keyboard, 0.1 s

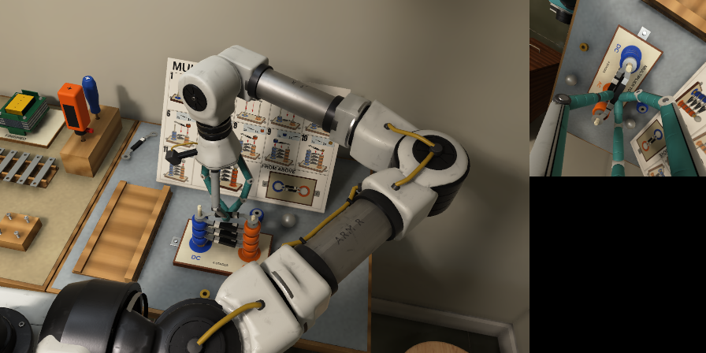R -9 740 573, 14 98 -10, 19 7 98, 5, tips 0 -13 199, 6 4 198, -4 4 198. Base. Camera 870, 6 74 67, 100 -9 0

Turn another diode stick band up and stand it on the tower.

> f1
